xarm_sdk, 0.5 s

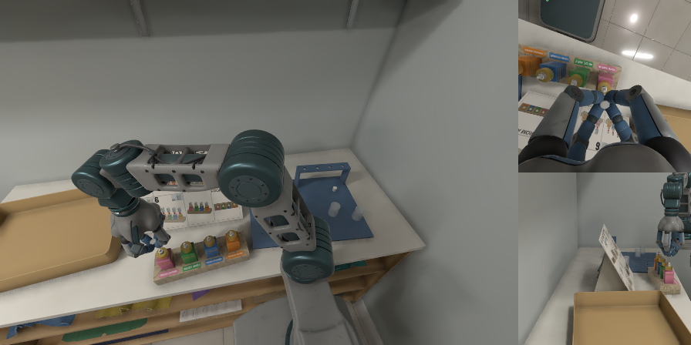R 348 384 180, 0 -1 -100, 44 90 -1, 11, tips 0 -15 156, 15 0 156, 0 16 157, -15 0 157. Base. Camera 20 149 718, 71 -13 -70, -18 -98 0
arm.set_servo_cartesian([347.6, 384.4, 180.4, -179.7, 0.0, 153.6])
arm.set_gripper_position(59)
arm.move_thumb(0.0, -14.6, 156.4)
arm.move_index(14.9, 0.0, 156.4)
arm.move_middle(0.0, 15.5, 156.6)
arm.move_ring(-15.2, 0.0, 156.9)
base.move(0.0, 0.0, 0.0)

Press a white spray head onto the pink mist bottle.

arm.set_servo_cartesian([347.1, 385.0, 173.8, -179.9, -0.1, 153.7])
arm.set_gripper_position(0)
arm.move_thumb(0.0, -7.5, 153.3)
arm.move_index(2.9, 0.0, 150.4)
arm.move_middle(0.0, 1.5, 149.6)
arm.move_ring(-1.2, 0.0, 149.9)
base.move(0.2, 0.1, 0.0)
